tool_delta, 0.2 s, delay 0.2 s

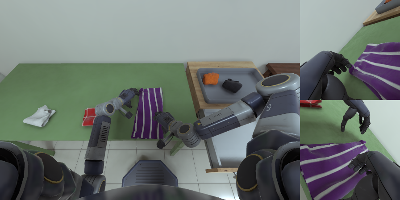R 55 616 242, -7 99 12, -53 -14 84, 73, tips 15 3 125, 21 90 125, 4 91 125, -13 91 122, -28 91 108. L -100 612 407, 19 93 32, -46 37 -80, 73, tips 15 -3 124, 21 -91 126, 4 -90 125, -12 -91 122, -27 -90 109. Base. Head 0 56. Camera 1490, 0 83 56, 100 0 0

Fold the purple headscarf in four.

R488519502500500500499t500501500i500500500m500499500r500500500 L500500499500500500499t499500500i500500500m500501500l500498499 B479500499
